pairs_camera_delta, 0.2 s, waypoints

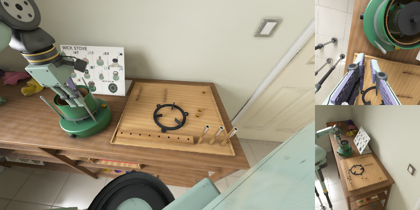R -277 -17 384, -1 66 75, -12 -75 65, 12. Base. Head -28 46. Camera 506, 0 -69 -72

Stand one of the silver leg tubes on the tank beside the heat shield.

position x=+62 y=+13 z=-12 rotation rx=+0.0 ry=-1.2 rz=-2.0 | base forward=+0 left=+0 turn_left=+0.0
